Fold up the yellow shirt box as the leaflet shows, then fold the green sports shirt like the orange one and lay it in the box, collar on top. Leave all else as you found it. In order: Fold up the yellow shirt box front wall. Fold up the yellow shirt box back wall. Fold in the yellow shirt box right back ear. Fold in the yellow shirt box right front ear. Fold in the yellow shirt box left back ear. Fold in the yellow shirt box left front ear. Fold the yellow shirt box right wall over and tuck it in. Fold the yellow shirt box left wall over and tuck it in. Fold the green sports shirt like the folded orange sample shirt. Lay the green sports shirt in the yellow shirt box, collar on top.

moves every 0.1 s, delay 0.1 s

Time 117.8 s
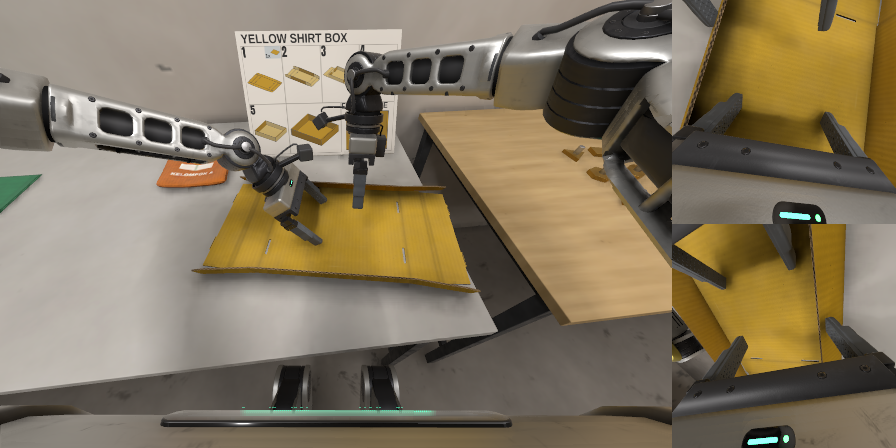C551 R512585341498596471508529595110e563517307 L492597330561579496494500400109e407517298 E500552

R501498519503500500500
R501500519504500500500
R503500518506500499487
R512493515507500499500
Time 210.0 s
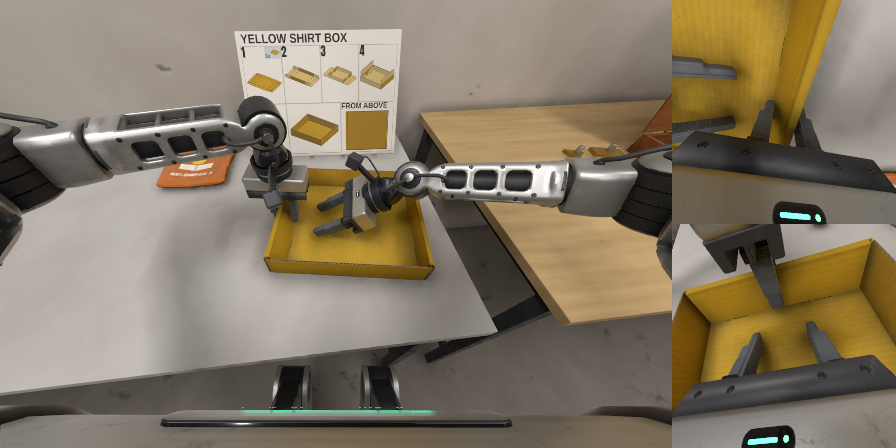C551 R489596330417556506507500600061e595542294 L472596331501600500400501506025e408537298 E500552

L493499501499500498490
L494498501499500498490
L495497501500500498490
L496497501
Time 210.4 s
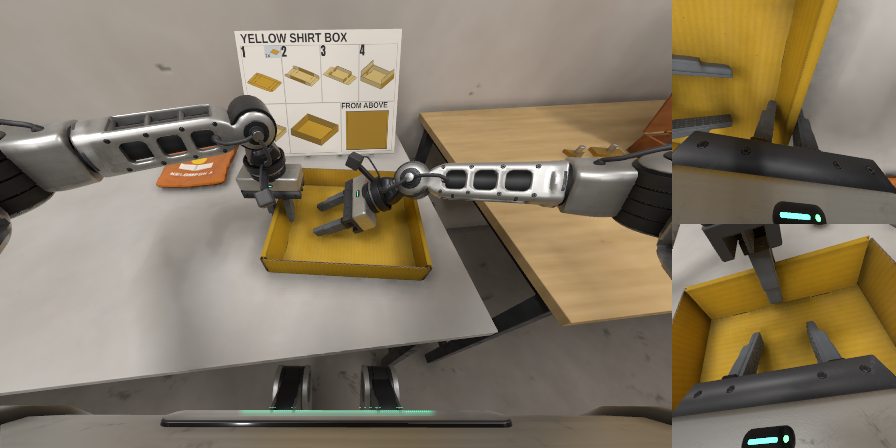C551 R489596330417556506507500600061e595542294 L471596330505600499400505507022e405537296 E500552

hold
L498497501
L498497501500500500490
hold
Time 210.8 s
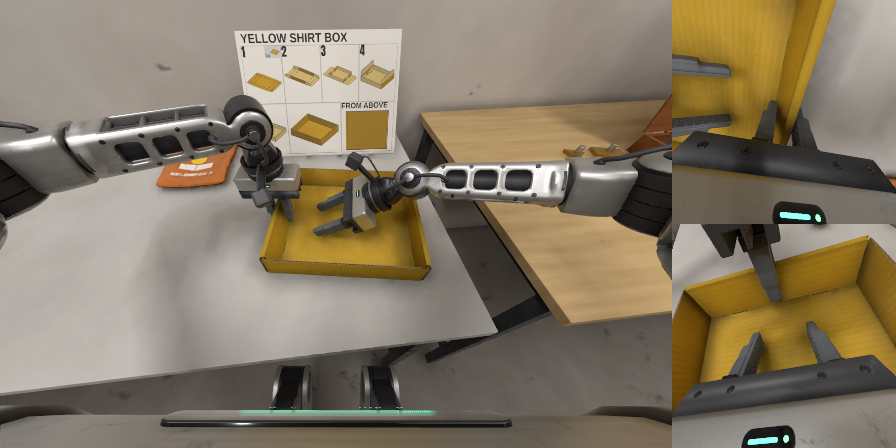C551 R489596330417556506507500600061e595542294 L471596330506600499400506507020e404537296 E500552

L498497501
hold
hold
L498497501500500499500
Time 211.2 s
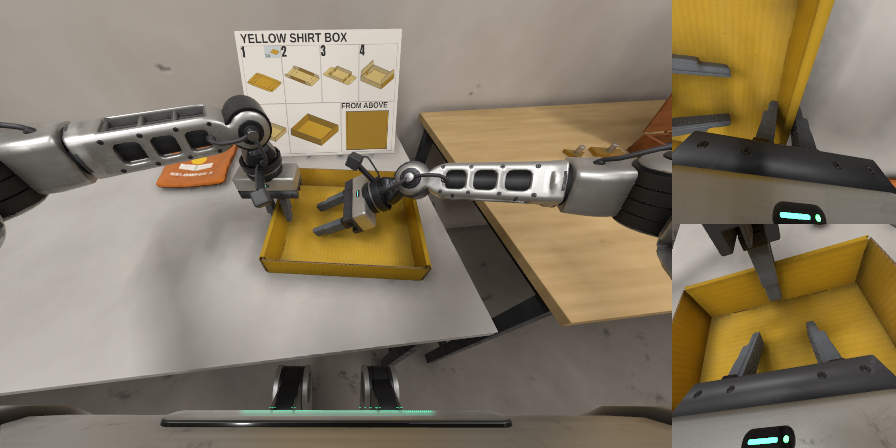C551 R489596330417556506507500600061e595542294 L470596330506600499400506506019e404537296 E500552

L498497501500500497500
L498496501500500495500
L498496501500500495490
hold
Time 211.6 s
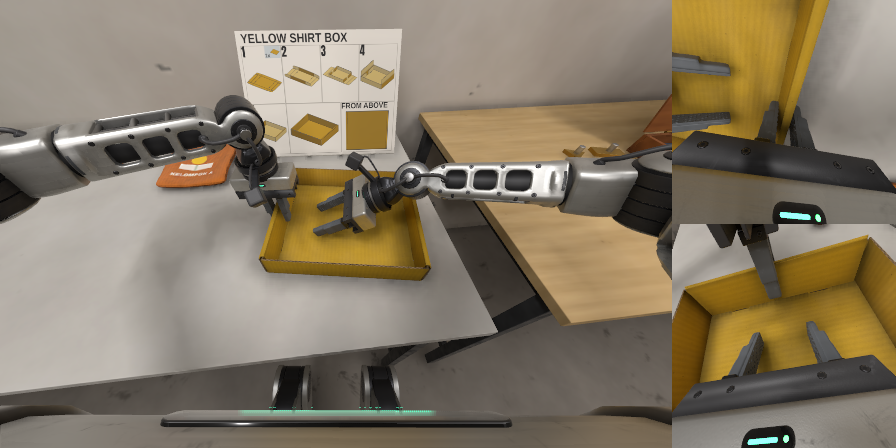C551 R489596330417556506507500600061e595542294 L470595330511599499401511506016e402538294 E500552

hold
L499497501500500499493
L500497501500500499493
L500497501500500500493
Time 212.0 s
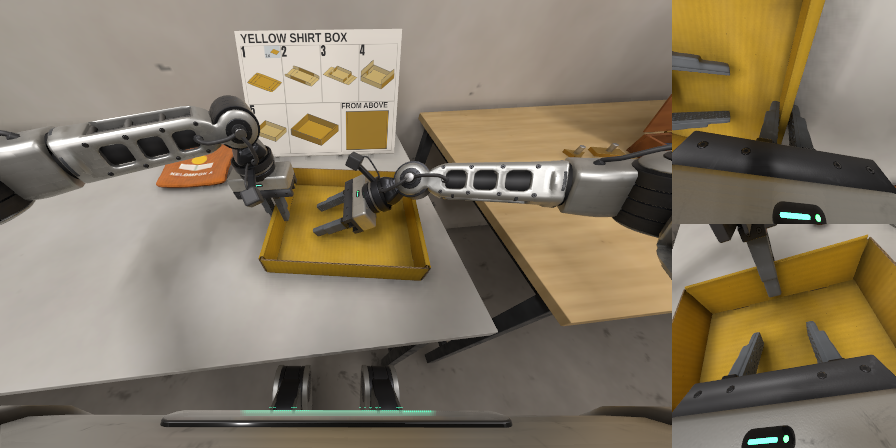C551 R489596330417556506507500600061e595542294 L469595330513599499401513506014e401538293 E500552

hold
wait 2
L500497501500500502500e501494502
L499497501500500504500
L499497501500500506500
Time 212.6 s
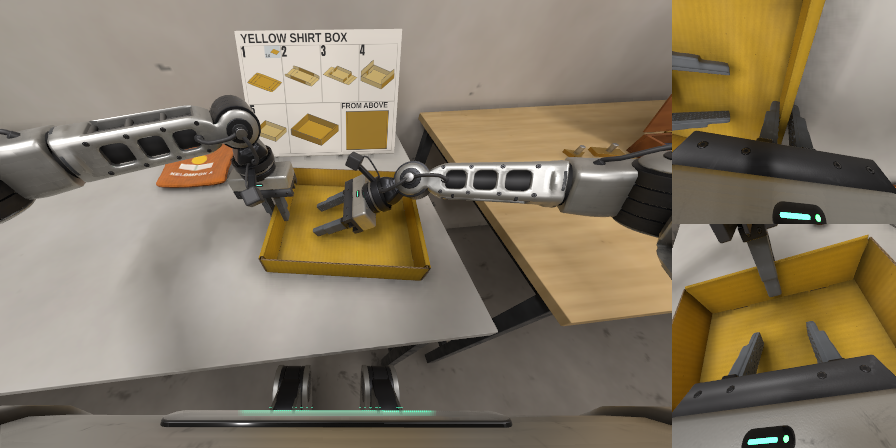C551 R489596330417556506507500600061e595542294 L469595331512599499401512506013e401537294 E500552

L498497501500500506500
L498497500501500506500
L498497500501500506500
L498497500500500506500
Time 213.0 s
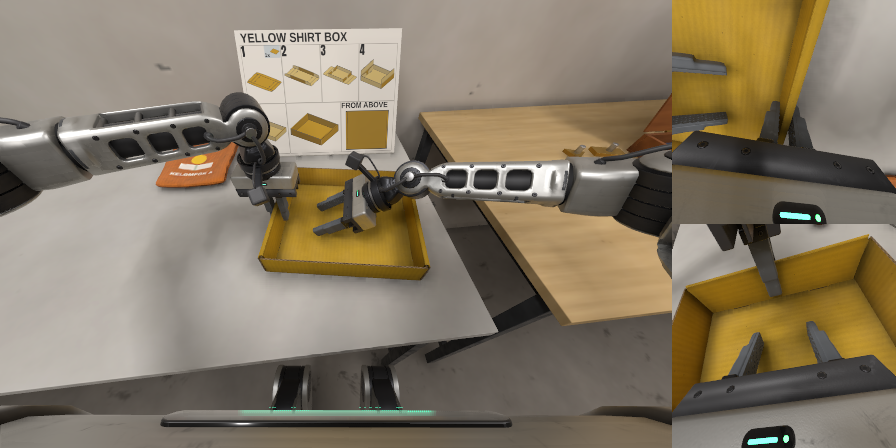C551 R489596330417556506507500600061e595542294 L469595331504600500400504507013e404536296 E500552

L499498501500500506500
L499498501500500504495
L499498500500500502495
hold
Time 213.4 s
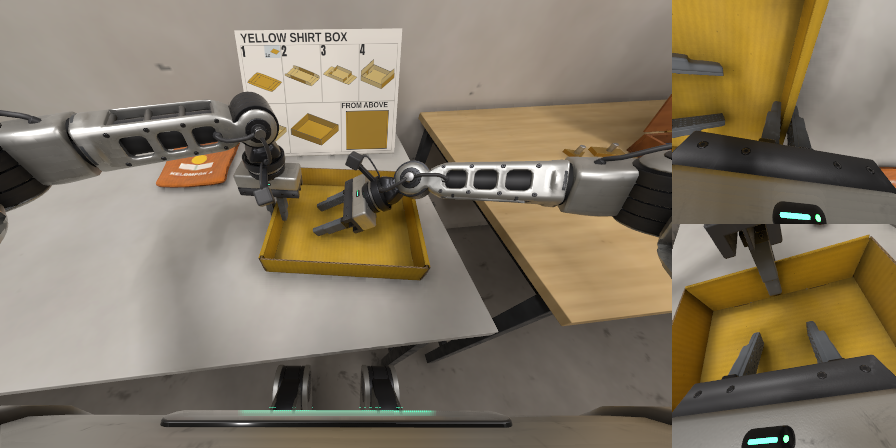C551 R489596330417556506507500600061e595542294 L469595331498600500400498506009e406535297 E500552

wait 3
L500500500500500501505
L500502500
L500504500
L500506500
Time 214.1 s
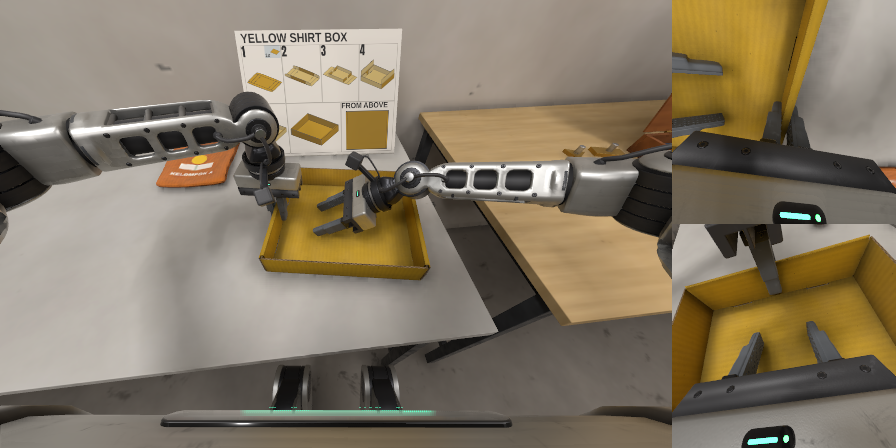C551 R489596330417556506507500600061e595542294 L469595331498600500400498506009e406535297 E500552

L500508500
L500509500
L500511500500500501505
L500512500
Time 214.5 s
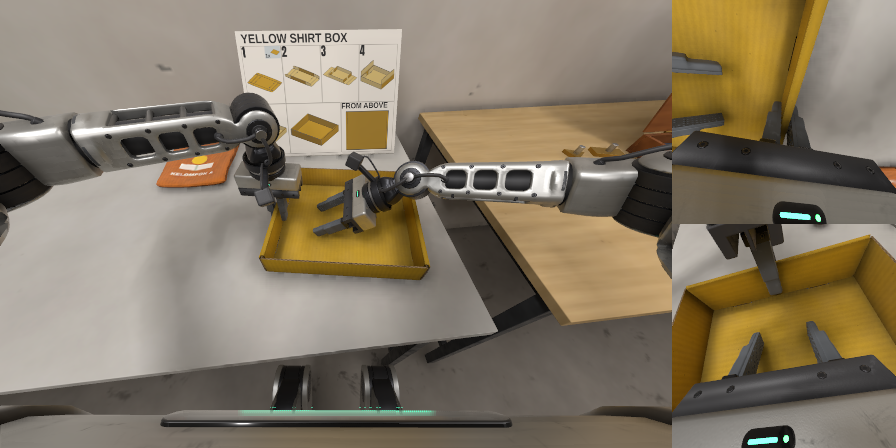C551 R489596330417556506507500600061e595542295 L469595331498600500400498507009e406535298 E500552

L500512500
L499513500
hold
hold
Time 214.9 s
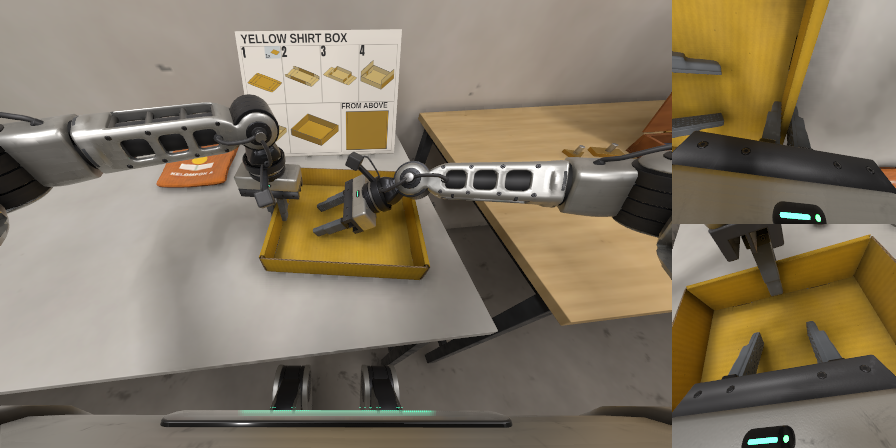C551 R489596330417556506507500600061e595542295 L469596331499600501400498507009e406535298 E500552

hold
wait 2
L499507499499500501529
R501506499499500497497 L499501499499499501533
R503499499499500495500 L499489500499498501500
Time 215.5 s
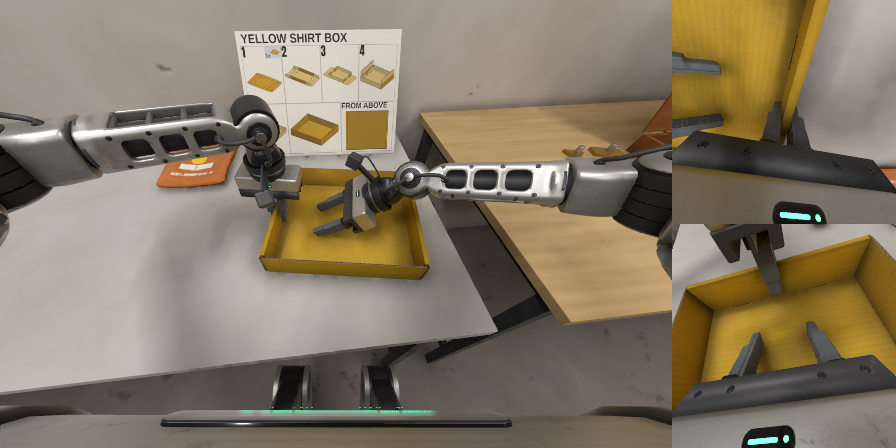C551 R489596330417556506507500600061e595542295 L468596331498600501400498507020e406535297 E500552

R503489499499499494496 L500475501500497500500
R503478500499499493500 L501466500500495499500
R504474499499500491500 L500461499500493499500
R505473500500500491500 L496465498500491499500
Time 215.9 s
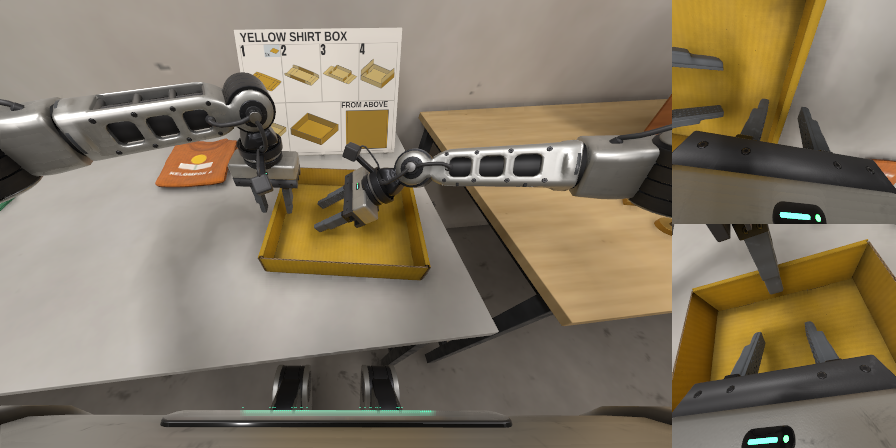C551 R490591329422562504506501600057e594534296 L469587331498600500400498501042e406531297 E500552

R506474500500499491497 L490474496500489500500
R512479498499499491500 L484483493500486500500
R518484496499499492500 L481489491500484500500
R524488495499499492500 L479492490500483500500
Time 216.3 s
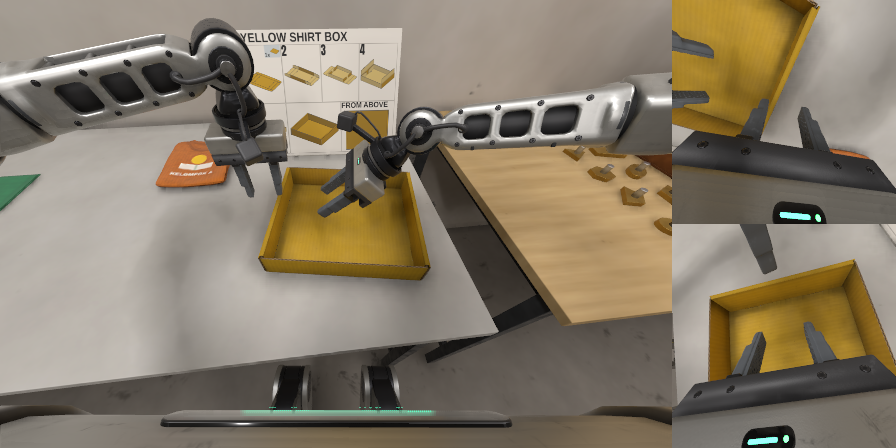C551 R494580329431572503505500600054e594520296 L465574329499600500401499484042e402526295 E500552

R527490495500499492500 L479491490500483500500
R527491495500499492500e512483488 L479491490500484500500
R527491494500499492497 L479491491500484500500
R527490494500499492497 L479491491500484500500
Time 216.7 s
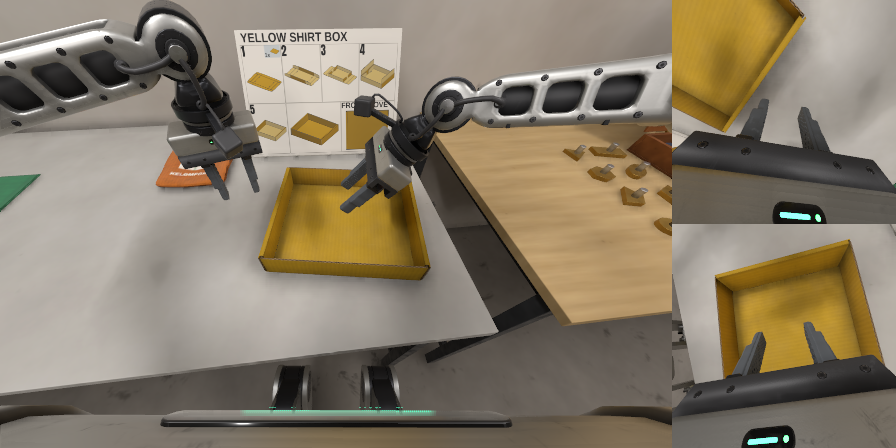C551 R505575327440580502504500600054e599513291 L455570325499600500408499460042e394525289 E500552

R528490494499499492500 L480491490500483500500
R528491495499499491500 L480491490500483500500
R527491495499498491500 L480491491500484500500e488493484
R527490495500498492500 L485493492500484500500
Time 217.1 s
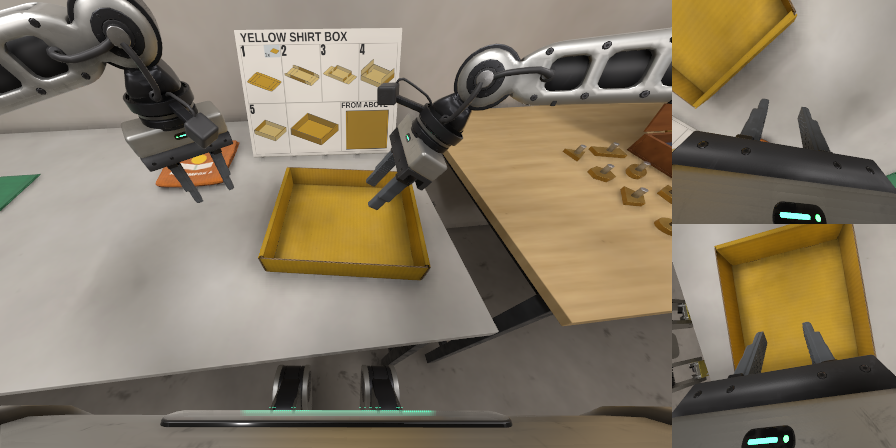C551 R518571324451587501503500600051e604508286 L446566320499600500422499438042e387524281 E500552

R528490494500499492500 L491495493500483500500
R528490494499499491500e508489488 L495497494500483501500
R528491494499499491497e507491489 L497498495500484501500
R528492495500499491500e507494489 L497498495500484500500
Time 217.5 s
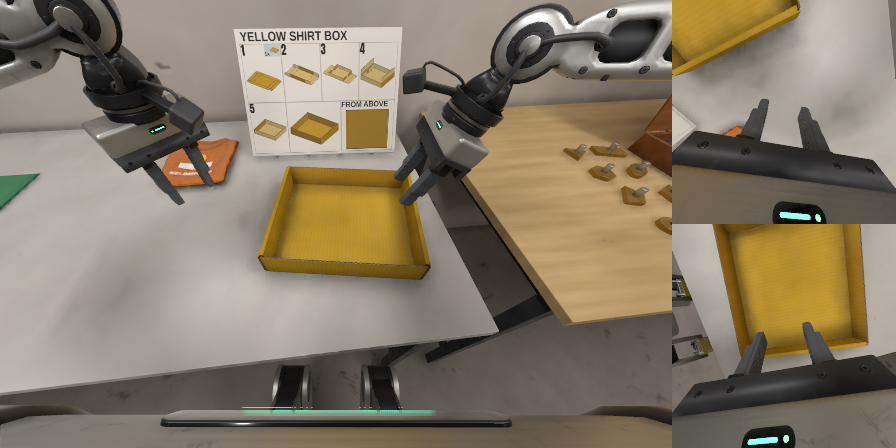C551 R530566322462593500501501600051e609505280 L441563317499600500440499420042e384521277 E500552

R529494495500500490500e507494488 L497498494500484500500
R530495495500500489500e506494489 L497497494500484500500
R530496495500500489500e505494490 L498497494500483500500
R530496494500500489500 L498497495500483500500
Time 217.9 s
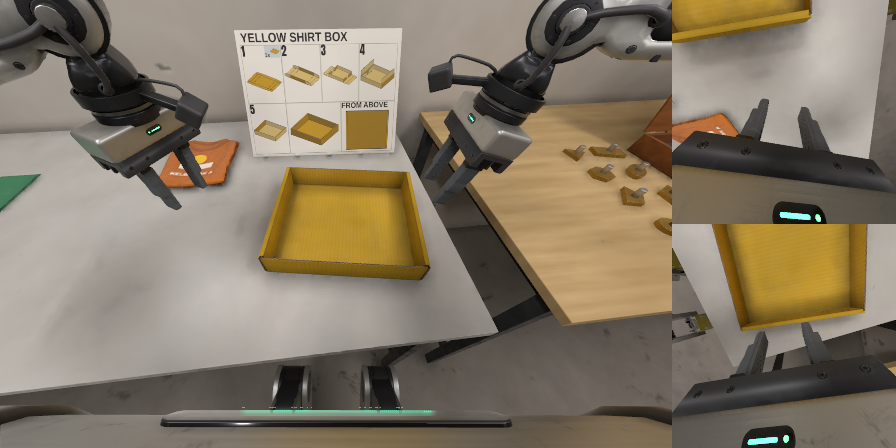C551 R543563319476597500500500600048e612503275 L440563315498600500461500408042e382521275 E500552

R530495494500500488497 L497498495500484500500
R529495495499500489500 L497498495500485500500
R526496496499500490500 L498498495500486500500
R521497496500500492500 L498498496500488500500
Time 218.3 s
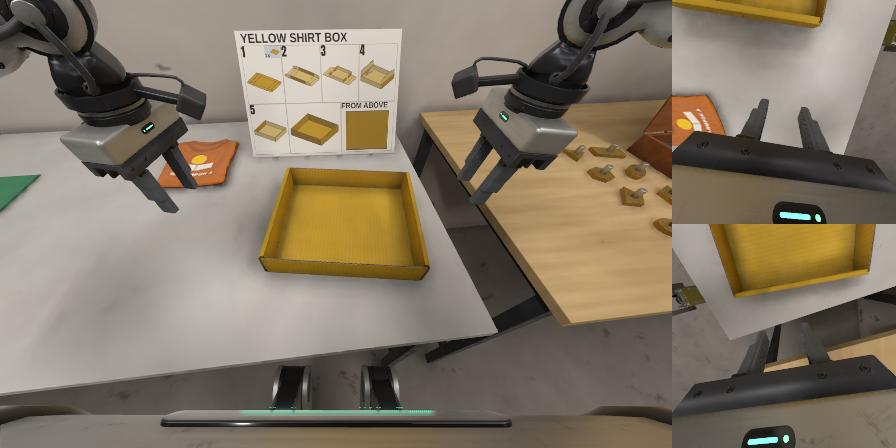C551 R556562317492600499501501600045e614501270 L439562312498600500486500401042e381521273 E500552

R516498497500500494500 L498498497500491500500
R509498498500500496500
L500500500500499500500
hold
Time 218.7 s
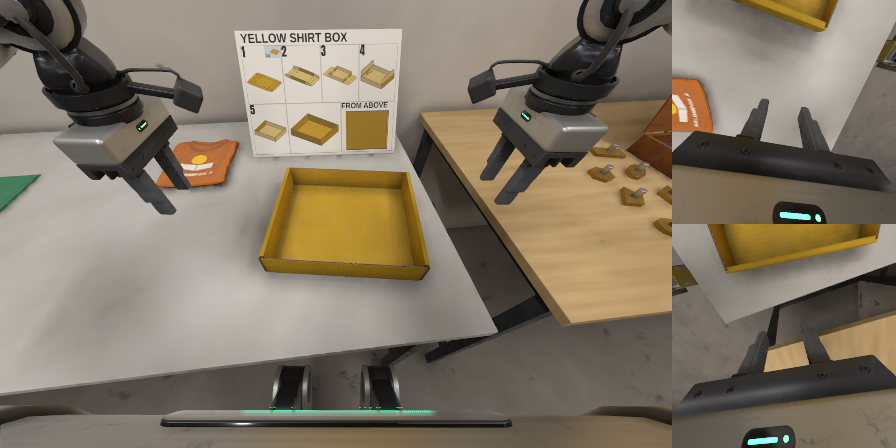C551 R563560316502600499501501600045e616501268 L438561311498600500499500400042e381521272 E500552

hold
hold
B499500503
B497500509
R500500500 B495500516
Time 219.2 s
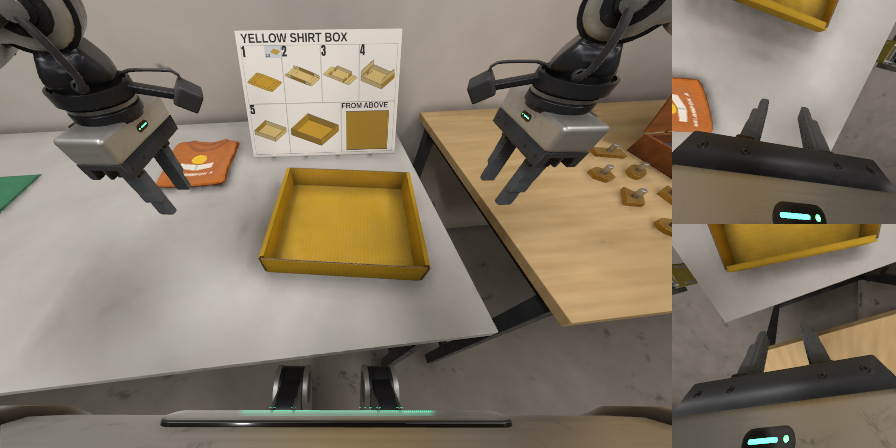C551 R563560316502600499501501600045e616501268 L438561311498600500499500400042e381521272 E500552

B493500523
B490500529
R499500500 B488500535
R499500500500499500500 L499500499 B487499541
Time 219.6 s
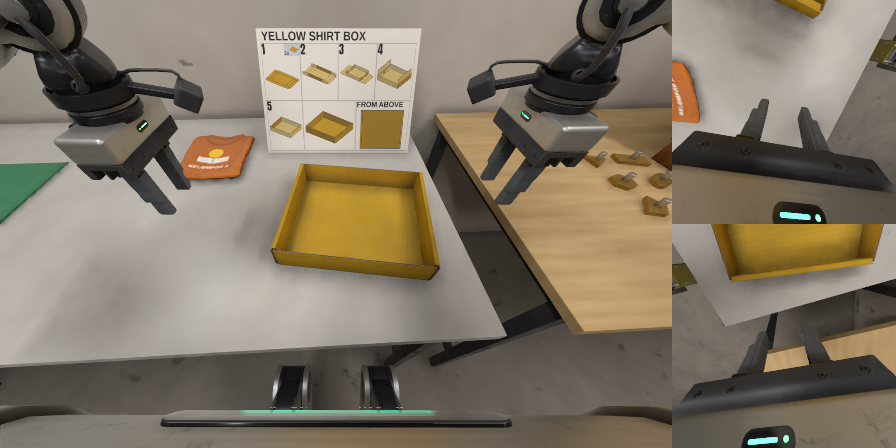C551 R563560316502600499501501600045e616501268 L438561311498600500499500400042e381521272 E500552

B485499547
B483499553
B481499557
B480499562
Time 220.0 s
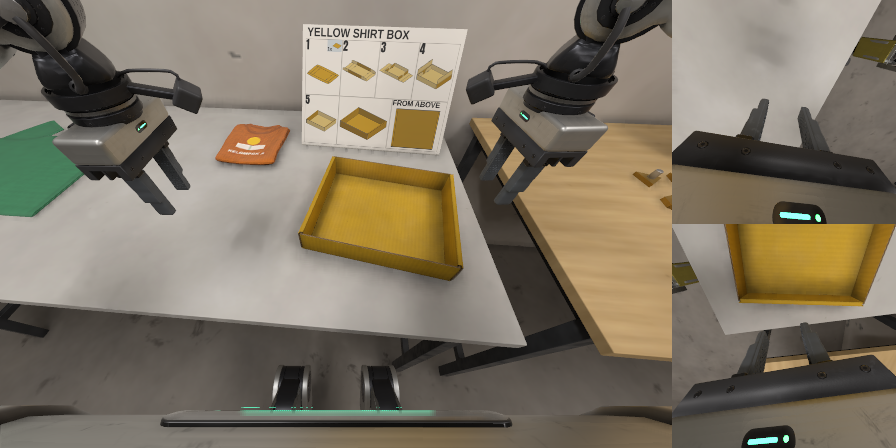C551 R563561316502600499500501600045e615501268 L438561311498600500499500400042e380521271 E500552

R500500500 B479499566
B478498570
B477498573
R500500500 B475498577
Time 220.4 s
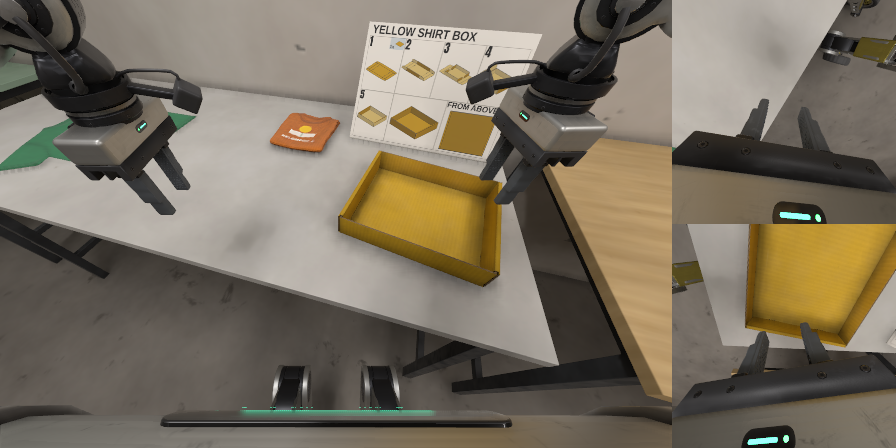C551 R563561316502600499500501600045e615501268 L438561311499600500499500400042e381521271 E500552

B474499579
L499500499 B474498581
B474498582
B474498583
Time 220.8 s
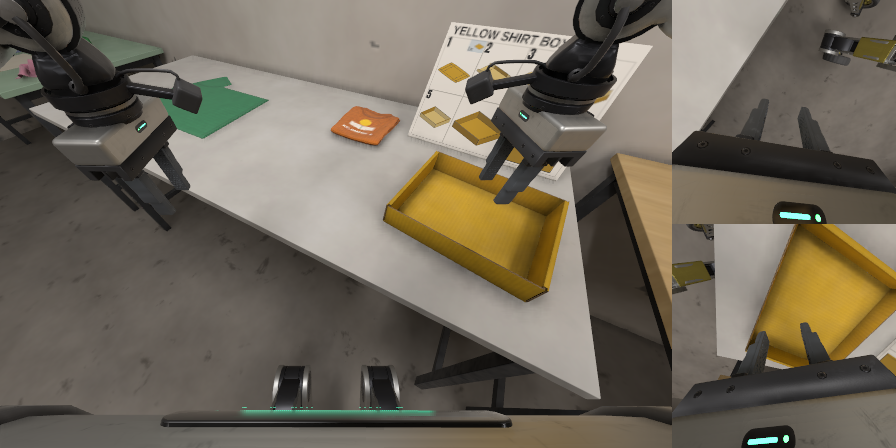C551 R563560316502600499500501600045e615501268 L438561311499600500499500400042e380521271 E500552

B473498584
B473498584
B473498583
B474498581
